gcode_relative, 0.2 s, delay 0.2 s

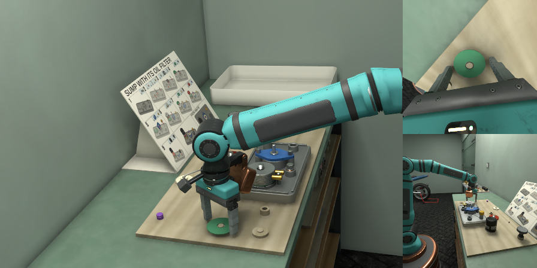R 675 43 34, 0 0 -100, 80 -60 0, 86. Camera 385 1150 788, 25 -88 -41, -97 -23 -10

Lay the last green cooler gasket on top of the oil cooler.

G91 G1 X-0.8 Y0.3 Z0.2 A0.0 B0.0 C0.0 S35.7
